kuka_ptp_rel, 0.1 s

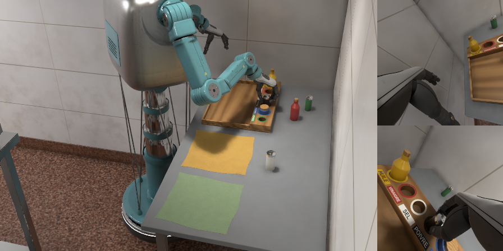R joints 5 33 -24 111 0 -77 58, 420 -291 67, 0 0 -100, 91 -42 0, 24, tips 15 27 124, 21 66 125, 4 65 125. L joints 10 10 -42 129 -13 -100 39, 360 81 167, 1 0 -100, -100 0 -1, 96, tips 15 12 123, 21 -106 124, 4 -106 125. Torso joints 456. Base. Camera -594 -1765 1147, 33 76 -57, 91 -42 -3

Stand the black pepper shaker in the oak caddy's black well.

R: PTP_REL {A1 0.04, A2 0.07, A3 -0.03, A4 -0.02, A5 0.15, A6 0.14, A7 -0.20}
R: GRIP(11.0)
R: SET_thumb({thumb_x 0.0, thumb_y -8.1, thumb_z 1.0})
R: SET_index({index_x 0.0, index_y 6.1, index_z 1.0})
R: SET_middle({middle_x 0.1, middle_y 4.0, middle_z 1.0})
